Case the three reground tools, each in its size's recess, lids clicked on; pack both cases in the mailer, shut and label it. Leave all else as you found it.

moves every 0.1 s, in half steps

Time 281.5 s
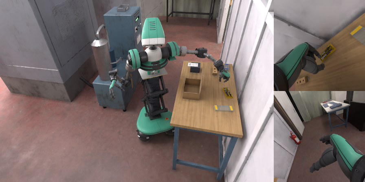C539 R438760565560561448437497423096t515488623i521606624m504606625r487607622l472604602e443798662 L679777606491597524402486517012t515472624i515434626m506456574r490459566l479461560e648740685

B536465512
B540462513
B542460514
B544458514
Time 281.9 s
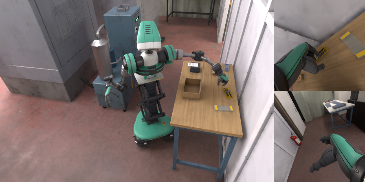C539 R432760545562561450439497421096t515488623i521606624m504606625r487607622l472604602e433798640 L672777594490597523402486514012t515472624i515434626m506456574r490459566l479461560e637740670

B546456515
B547454516
B548453516
B549453516
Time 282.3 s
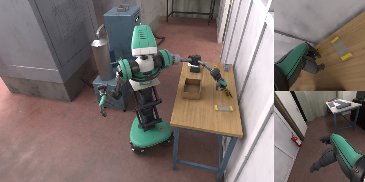C539 R424760513564561454443497418096t515488623i521606624m504606625r487607622l472604602e421798612 L661777574489597523401487509012t515472624i515434626m506456574r490459566l479461560e624740651

B549453516
B549453516
B548453515
B546455515
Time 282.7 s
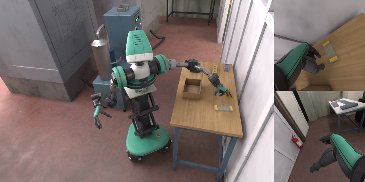C539 R418761483566561457447497415096t515488623i521606624m504606625r487607622l472604602e411798582 L652777556488597522401486505012t515472624i515434626m506456574r490459566l479461560e612740631

B545457515
B543459514
B540461513
B537463512
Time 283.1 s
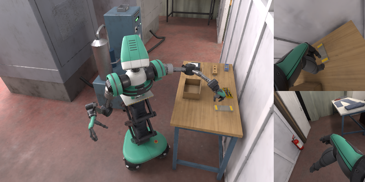C539 R414761458568561459451497413096t515488623i521606624m504606625r487607622l472604602e403798556 L645777540487597522401486501012t515472624i515434626m506456574r490459566l479461560e602740612

B535466512
B531470510
B527474509
B523477508
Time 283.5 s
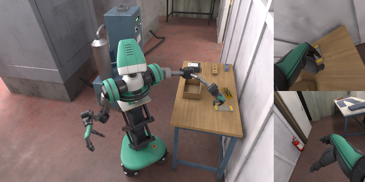C539 R412761439569561462453497412096t515488623i521606624m504606625r487607622l472604602e398798536 L640777528486597522401487498012t515472624i515434626m506456574r490459566l479461560e595740599

B519481507
B515486505
B510490503
B506494501
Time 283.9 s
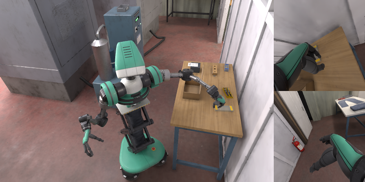C539 R411761431570561462454497411096t515488623i521606624m504606625r487607622l472604602e395798526 L639777523486597521401487496012t515472624i515434626m506456574r490459566l479461560e591740592

hold
hold
hold
hold
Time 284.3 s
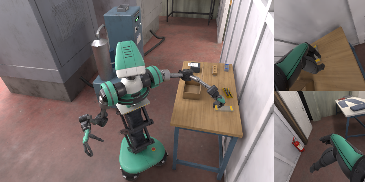C539 R411760431570561462454497411096t515488623i521606624m504606625r487607622l472604602e395798525 L639777523486597521401486496012t515472624i515434626m506456574r490459566l479461560e591740591

hold
hold
Lt500503501i500496501m500500504
Lt499515502i501483502m499498518
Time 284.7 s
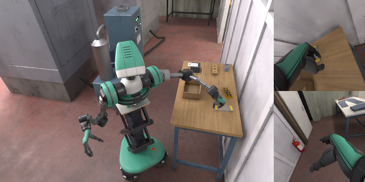C539 R411761431570561462454497411096t515488623i521606624m504606625r487607622l472604602e395798525 L639777523486597521401486496015t515474625i515431626m506457576r490459566l479461560e591740591

Lt500528501i504472501m498478541
Lt500534498i506469498m499453546
Lt501526497i504478497m499441531
Lt500515497i505488497m502462510
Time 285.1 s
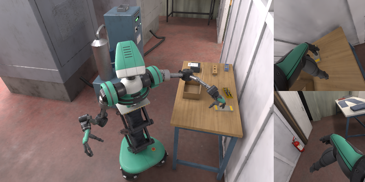C539 R411761431570561462454497411096t515488623i521606624m504606625r487607622l472604602e395798525 L639777523486597521401486496092t515509624i521397625m504406626r490459566l479461560e591740591

Lm502479500
hold
L501500502500498500500t500498501i501505501m500503500
L511508512497488495500t500496501i500509501m500505500
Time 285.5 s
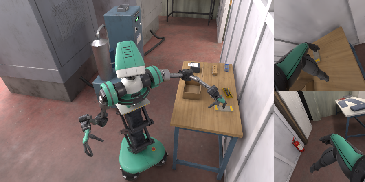C539 R411761431570561462454497411096t515488623i521606624m504606625r487607622l472604602e395798525 L639777523486597521401487495096t515511623i524398625m506398625r490459566l479461560e591740591

L520518526493476490500i500508501
L526524534489468488500t500494501m500504500
L527526536489466488500t500494501
L528526537491466487500
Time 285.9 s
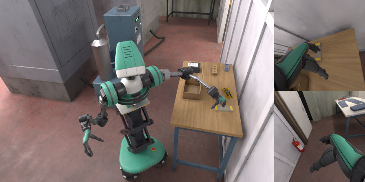C539 R411760431570561462454497411096t515488623i521606624m504606625r487607622l472604602e395798525 L644783530491599511404494473086t515505625i523404625m506403625r490459566l479461560e590739596

L529526535491466487500t500498500
L529526535490466485500
L527528536490466485500
L527526536491466487500t500498501i500503501m500503500r500500499l500500499
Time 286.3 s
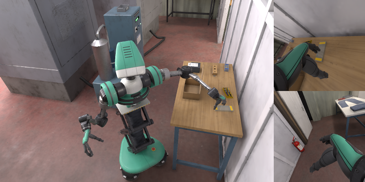C539 R411761431570561462454497411096t515488623i521606624m504606625r487607622l472604602e395798525 L651789537500600503413501450085t515504624i523404625m506403625r490459566l479461560e590737599

L526526534489466488500t500499500i501500500m500501500r500501500l501500500
L526526534491466487500i500499500
L527528536491466487500m500499500r500500501l500500501
L527528536491466487500m500499500
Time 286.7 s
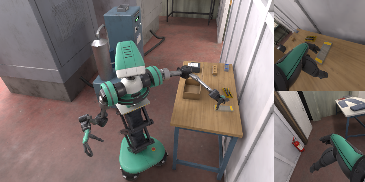C539 R411761431570561462454497411096t515488623i521606624m504606625r487607622l472604602e395798525 L657795544509600497429505430083t515502625i524403626m506404625r490460566l479461560e589738600

L526526534491466487500
L526528534491466487500
L526528534490466485500
L526526534488466486500
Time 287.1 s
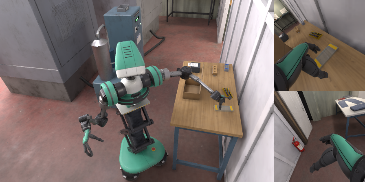C539 R411760431570561462454497411096t515488623i521606624m504606625r487607622l472604602e395798525 L662800550519598494446505416084t515503625i524403626m506404625r490460567l479461560e589740600

L525526532489466488500
L525526532491466487500
L526528534491466487500
L525528532491468487500
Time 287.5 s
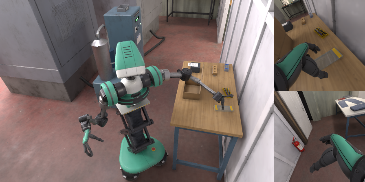C539 R411761431570561462454497411096t515488623i521606624m504606625r487607622l472604602e395798525 L669806558532595493472502404084t515503625i524403626m506404625r490460567l479461560e589743597

L524524530492470488500
L514516520494480492500
L505506506498492496500
hold
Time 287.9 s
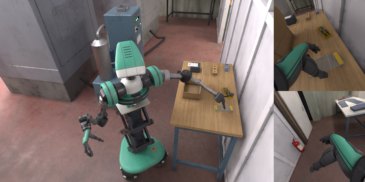C539 R411760431570561462454497411096t515488623i521606624m504606625r487607622l472604602e395798525 L672809561537593494484500401084t515503625i524403626m506404625r490460567l479461560e589746595

L500498500
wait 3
L501500502
hold
hold
L500498500
hold
L502506499
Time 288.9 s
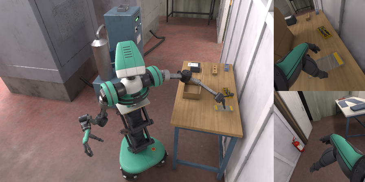C539 R411760431570561462454497411096t515488623i521606624m504606625r487607622l472604602e395798525 L672809561537593494484500401084t515503625i524403626m506404625r490460567l479461560e589746595

L504524500t500495501i500502500m500503500r500500499l500500499
L507538501t500499500i500501500m500502500
L507544501503502501500t500498500
L506540499t500493500i500503500m500503500r500500498l501500499
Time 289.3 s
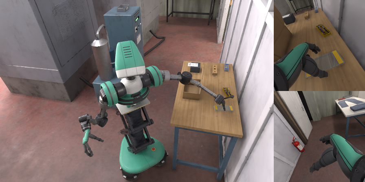C539 R411761431570561462454497411096t515488623i521606624m504606625r487607622l472604602e395798525 L673816562536593495483501401080t515500625i523405626m506406625r490460566l478461559e589750592

L506536499t500501500i500499500m500501500r500500501l501500500
L504528498t500502500i500501500m500499500r500500501
Ll500500501
L500502500
